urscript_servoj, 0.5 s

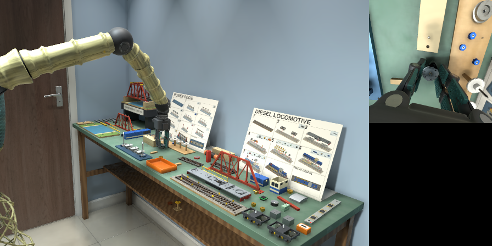R joints 113 23 19 75 141 46 131, 885 -340 31, 0 0 -100, 90 -43 0, 33. Torso joints 676. Base. Camera -311 -1438 529, 77 60 -22, 62 -78 3
servoj([1.9699, 0.4020, 0.3355, 1.3093, 2.4642, 0.7971, 2.2933])
rq_move(179)
set_torso([0.676])
set_base([0.000, 0.000, 0.0000])

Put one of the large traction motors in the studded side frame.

servoj([2.1565, 0.4256, 0.3094, 1.4347, 2.4744, 0.8667, 2.2987])
rq_move(202)
set_base([0.000, 0.000, 0.0001])
